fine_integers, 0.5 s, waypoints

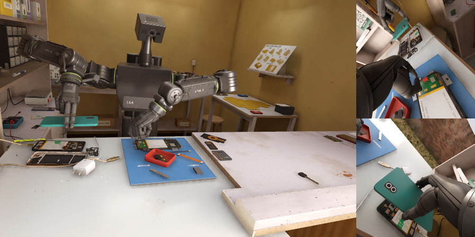R 519 -239 103, 2 -8 -100, 99 14 1, 72, tips 13 -2 105, 20 82 105, 6 82 106, -9 36 47, -19 35 43. L 504 -16 36, -1 0 -100, -30 95 0, 0, tips 15 -31 91, 16 -48 92, 6 -38 53, -8 -35 48, -19 -35 43. Base. Camera 1260 -37 375, -93 19 -31, 16 98 12
51851,-23867,10272,20119,23219,-697,7211,1312,-246,10487,2001,8215,10523,553,8235,10557,-885,3580,4659,-1858,3538,4278,50387,-1581,3586,4721,-31008,-2,0,1459,-3087,9081,1554,-4850,9175,569,-3758,5329,-836,-3525,4763,-1854,-3513,4304,0,0,0

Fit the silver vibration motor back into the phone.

51842,-23869,10279,20114,23212,-709,5697,1413,3254,10287,1802,6415,10623,519,6536,10408,-901,3595,4625,-1805,3466,4265,51005,-788,2124,2365,-31317,19,0,1517,-3559,8774,1626,-4342,8870,570,-3760,5321,-842,-3538,4752,-1828,-3515,4294,-1,9,1
